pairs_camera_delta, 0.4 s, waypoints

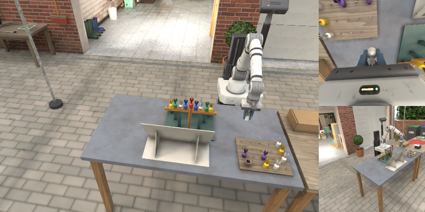R 557 71 1393, 1 78 62, -99 -9 13, 25. Base. Camera 1126, -1 -78 -62

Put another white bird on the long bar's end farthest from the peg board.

position x=-138 y=-63 z=+47 rotation rx=+0.2 ry=-0.1 rz=+0.2 grip=-8 | base forward=+0 left=+0 turn_left=+0.0
